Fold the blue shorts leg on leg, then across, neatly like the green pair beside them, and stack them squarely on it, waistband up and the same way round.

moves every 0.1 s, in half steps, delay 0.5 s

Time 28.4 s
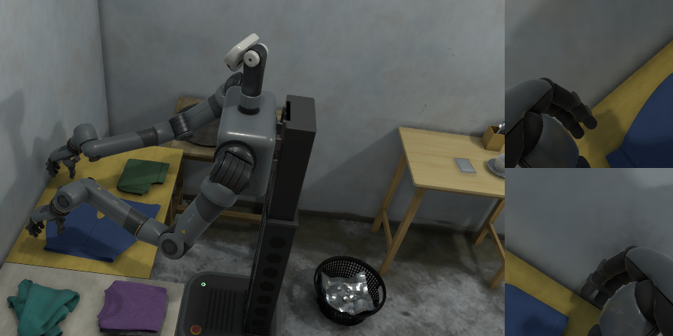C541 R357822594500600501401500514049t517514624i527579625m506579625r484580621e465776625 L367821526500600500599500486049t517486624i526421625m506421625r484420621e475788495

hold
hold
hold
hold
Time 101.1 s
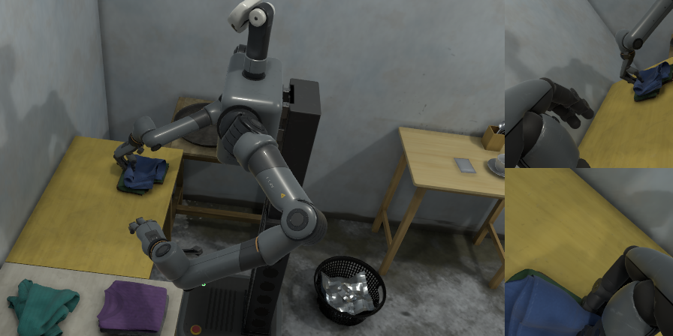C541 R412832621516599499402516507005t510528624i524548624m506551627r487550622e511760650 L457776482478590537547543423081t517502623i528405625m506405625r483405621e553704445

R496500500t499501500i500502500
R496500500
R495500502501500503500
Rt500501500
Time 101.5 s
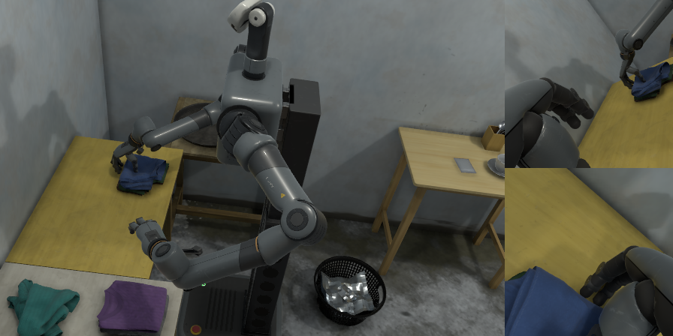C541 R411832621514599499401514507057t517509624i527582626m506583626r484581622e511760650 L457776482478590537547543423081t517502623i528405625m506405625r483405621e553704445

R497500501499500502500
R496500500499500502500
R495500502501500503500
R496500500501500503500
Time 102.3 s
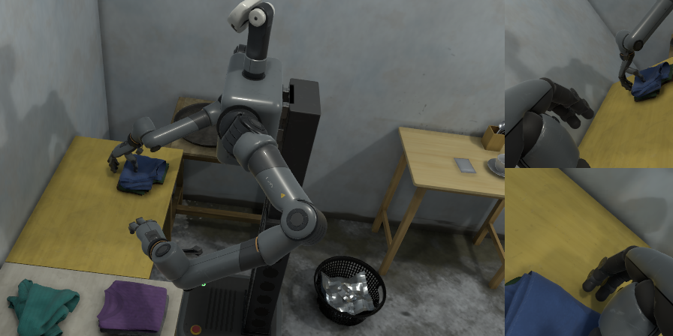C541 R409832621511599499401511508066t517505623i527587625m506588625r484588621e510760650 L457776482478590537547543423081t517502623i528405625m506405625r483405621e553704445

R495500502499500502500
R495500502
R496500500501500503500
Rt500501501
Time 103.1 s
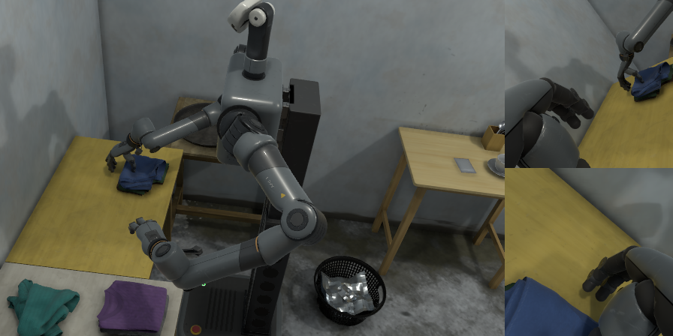C541 R407832621508600499401508507066t517505623i527587625m506588625r484588621e510760649 L457776482478590537547543423081t517502623i528405625m506405625r483405621e553704445

hold
Rt501501500
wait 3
R500492500
R500482500
R502474501
R502470501e500492516
R501466503t499500500
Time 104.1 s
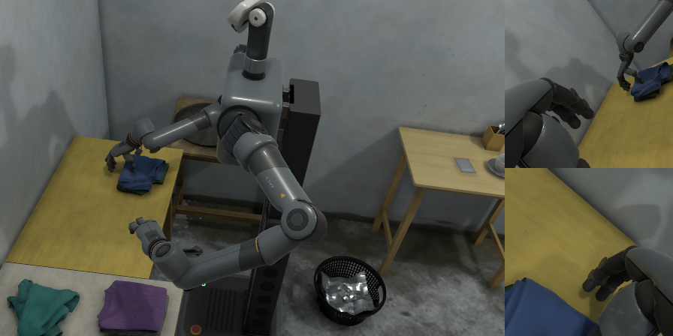C541 R406832621507600500401507508065t517506624i527587625m506588625r484588621e510761649 L457776482478590537547543423081t517502623i528405625m506405625r483405621e553704445

R504464502
R509462505
R512460507500502500500t500499500
R520456509
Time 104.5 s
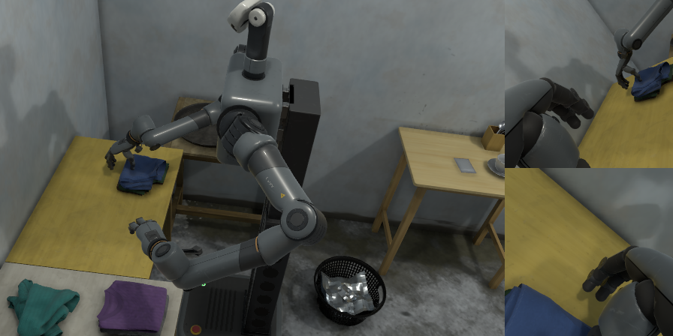C541 R406828621507600500401507508064t517506624i527587625m506588625r484588621e511760650 L457776482478590537547543423081t517502623i528405625m506405625r483405621e553704445

R531456514499502502500
R536456517499504502500
R540460519
R542464518500502500500
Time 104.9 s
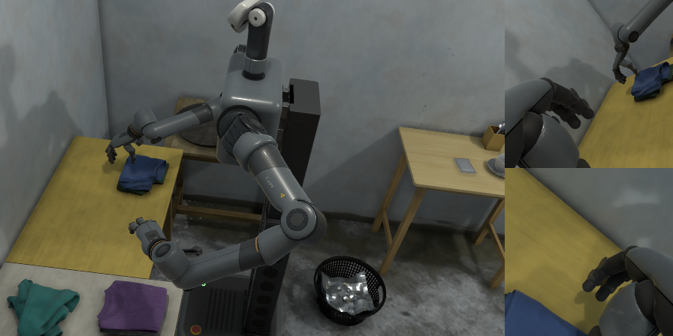C541 R408819622506600500401506508065t517506624i527587625m506588625r484588621e512758653 L456776482478590537547543423081t517502623i528405625m506405625r483405621e553704445

R544470519502502501500
R543472521502504501500
R544474519
R544476519500502500500
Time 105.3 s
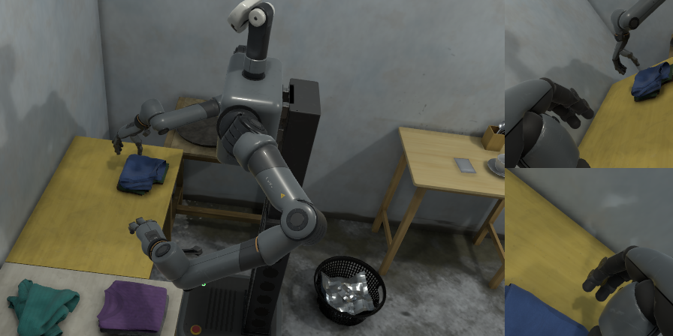C541 R413811624505600499401505510065t517506624i527587625m506588625r484588621e519756657 L457776482478590537547543423081t517502623i528405625m506405625r483405621e553704445

R546478520500502500500
R546480520500502500500e548470517
R546484520500502500500
R544486519500502500500
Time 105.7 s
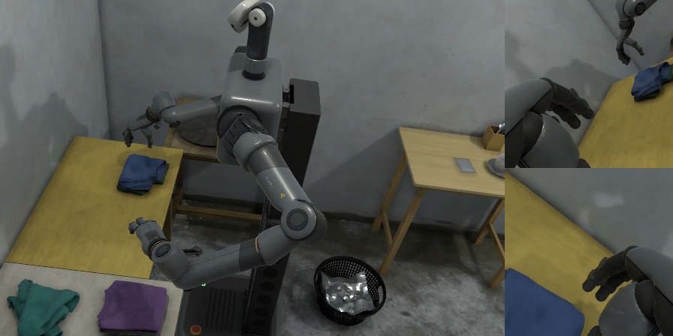C541 R424803629504600500401504512065t517506624i527587625m506588625r484588621e529753661 L457776482478590537547543423081t517502623i528405625m506405625r483405621e553704445

R544488519500502500500
R542490518500502500500
R539492516500502500500
R534496516
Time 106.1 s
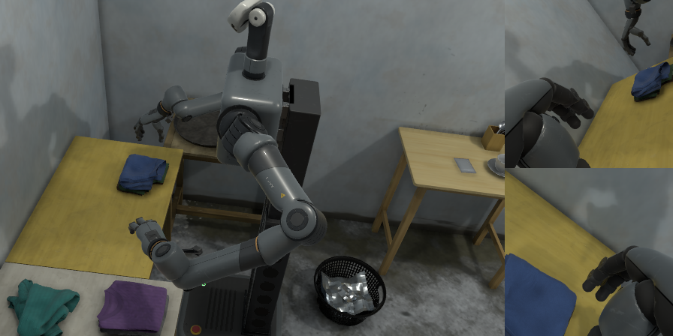C541 R434798634504600500401504514065t517506624i527587625m506588625r484588621e539747664 L457776482478590537547543423081t517502623i528405625m506405625r483405621e553704445

R529498513
R526498511500502500500
R520498509
R512500507
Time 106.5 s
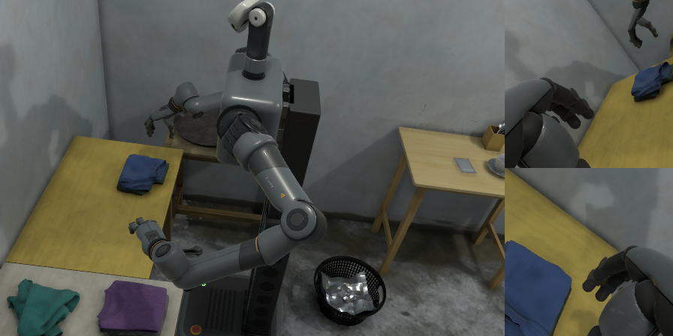C541 R444796638503600499401503515065t517506624i527587625m506588625r484588621e550741665 L457776482478590537547543423081t517502623i528405625m506405625r483405621e553704445

hold
R500500500
hold
Ri500501500
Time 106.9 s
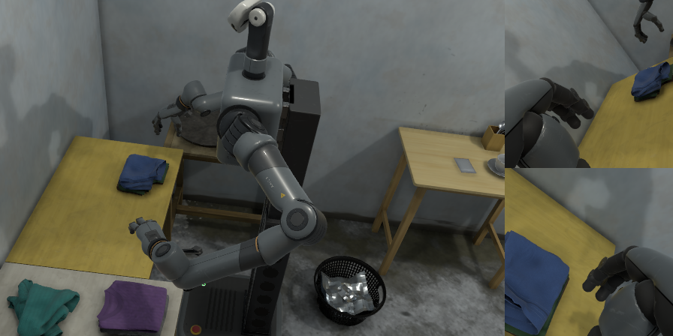C541 R450795640503600499401503516065t517506624i527587625m506588625r484588621e558736665 L457776482478590537547543423081t517502623i528405625m506405625r483405621e553704445

Rt516507501i501510499m500504501r500501500
Rt544532494i503527493m500518501r499511499
Rt555556478i505542482m500543493r497527496
Rt536572460i504538479m500549485r496545483
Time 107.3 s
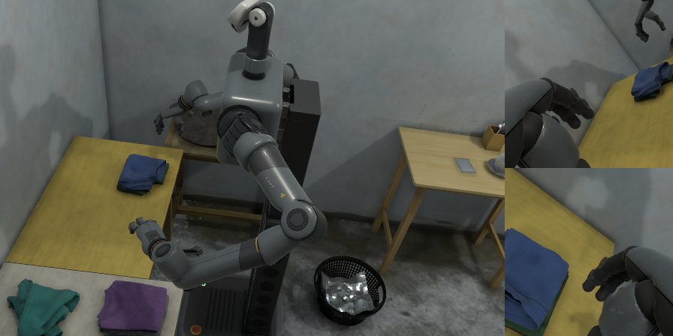C541 R451795641503600499401503516065t517506624i527587625m506588625r484588621e559735665 L457776482478590537547543423081t517502623i528405625m506405625r483405621e553704445

Rt499568457i503525482m500538482r496539482
Rt485543472i501512489m500518487r498522486
Ri501507493m500510491r499510491
Rt490507497m500507492r499506493
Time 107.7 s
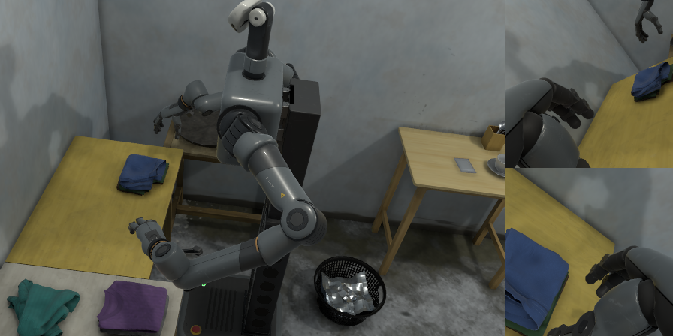C541 R451795641503600499401503516064t549523623i529607621m506600626r483595621e559735665 L457776482478590537547543423081t517502623i528405625m506405625r483405621e553704445

R500502500t494504498m500505495
R496508498501500503500
R493514496501498507500r500501499
R489518494501498510500
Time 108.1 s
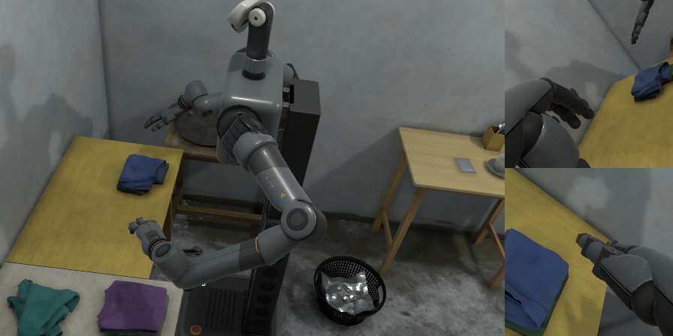C541 R451795641503600499401503516030t568596578i533639601m506645609r479638604e559735665 L457776482478590537547543423081t517502623i528405625m506405625r483405621e553704445

R488522493501498510500
R484528491502498513500t501500500
R482532491501498514500
R480534491500498516500t499500500
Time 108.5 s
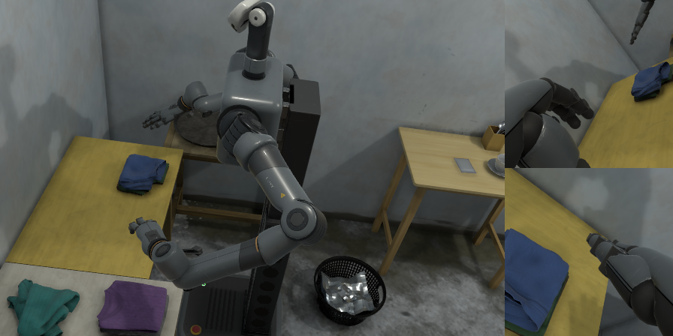C541 R451796641502600500401502516028t559603574i533643597m506653602r478644597e559735664 L457776482478590537547543423081t517502623i528405625m506405625r483405621e553704445

R481536490502496517500t497501500
R479538489504496518500
R476542489503498520500t499501500
R474542489501498519500
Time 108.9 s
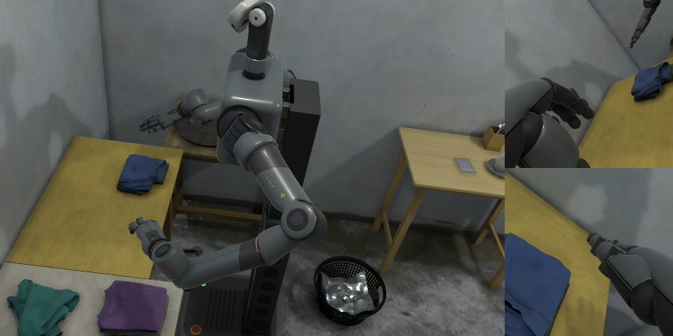C541 R447802639493600501401493514028t559603574i533643597m506653602r478644597e560739660 L457776482478590537547543423081t517502623i528405625m506405625r483405621e553704445

R475542487501496519500
R474542489502496522500
R476542489502496522500
R477540488501496519500i500501499
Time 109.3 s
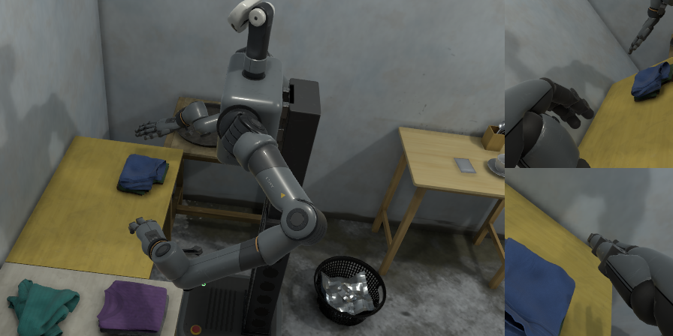C541 R443808637482598502402482512028t558603574i533643597m506653602r478644597e561746651 L457776482478590536547543423081t517502623i528405625m506405625r483405621e553704445

R477536488501498519500t498501500
R479534489501498519500t499500500
R482534491500498516500t501500500i500499501
R481530492501498514500t500499500
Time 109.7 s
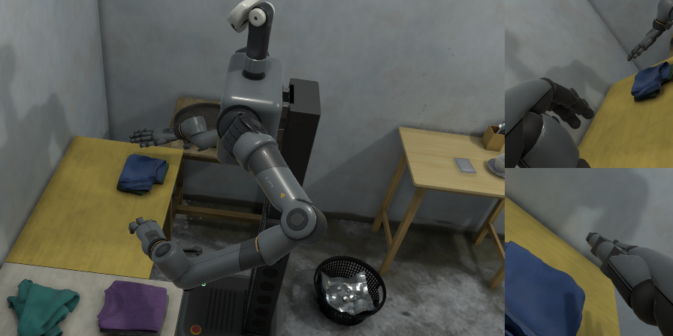C541 R437818635467594503406467509028t560603574i533643597m506653602r478644597e560754636 L457776482478590536547543423081t517502623i528405625m506405625r483405621e553704445

R485524494501498512500t499500500e469510465
R487520495500498509500t499500500e477508483
R490516497501500507500e481506490
R495508497
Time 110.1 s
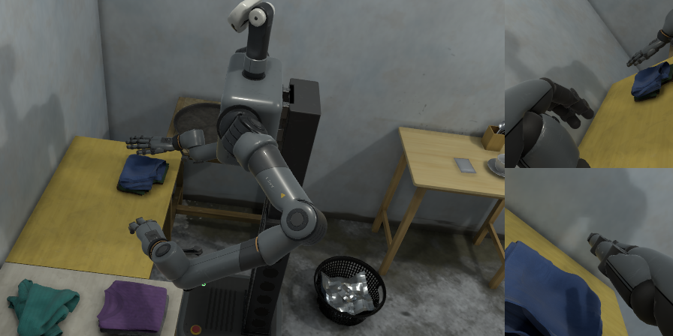C541 R431827632453588503412452506028t558603574i533644596m506653602r478644597e554760615 L457776482478590536547543423081t517502623i528405625m506405625r483405621e553704445

hold
hold
hold
R497502501501500503500
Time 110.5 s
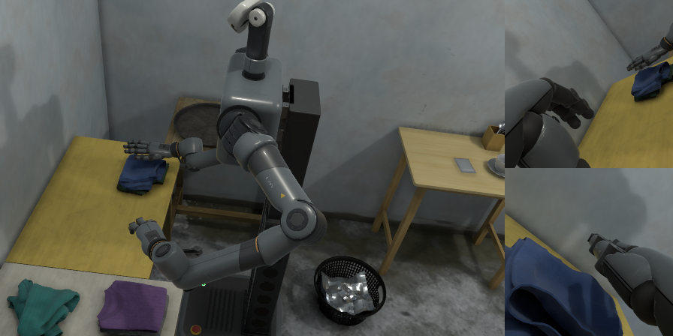C541 R427832630445584503417445505028t558603574i533643597m506653602r478644597e546763606 L457776482478590537548543423081t517502623i528405625m506405625r483405621e553704445

R494504499
R492506498500500504500
R492510498500500504500e489504503
R493512496500500504500e490504506
R493512496500500504500
